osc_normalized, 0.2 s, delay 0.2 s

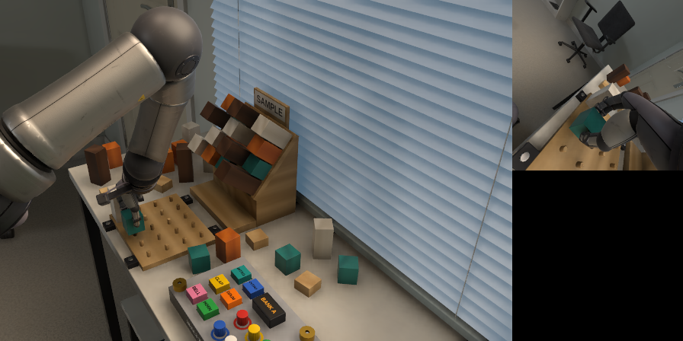R 320 97 782, 1 1 -100, 2 100 1, 31, tips 13 16 104, 20 59 106, 5 59 105, -9 35 47. Base. Camera 73 -740 1390, 47 71 -51, 83 -55 0

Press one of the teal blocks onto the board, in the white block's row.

[0.000, 0.002, -0.019, 0.000, 0.000, 0.000, 0.59, 0.000, 0.000, 0.000, 0.000, 0.000, 0.000, 0.000, 0.000, 0.000, 0.000, 0.000, 0.000, 0.000, 0.000, 0.000]
